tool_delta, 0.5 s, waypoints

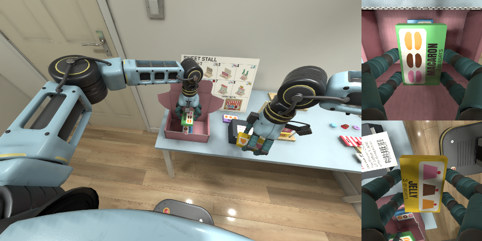R 243 369 204, 0 100 0, -39 0 -92, 49, tips 19 -31 131, 19 35 131, -19 34 131, -19 -32 131. L 34 434 383, 0 100 0, -99 0 13, 49, tips 19 32 130, 19 -34 131, -19 -33 131, -19 32 131. Base. Head 12 51. Camera 1309, 0 78 63, 100 0 0

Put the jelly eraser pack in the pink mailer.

R500500500500500500485t500508499i500487498m500487498r500513498 L500496554500500499485t500492499i500514497m500514497r500486497 B500500500 E500500
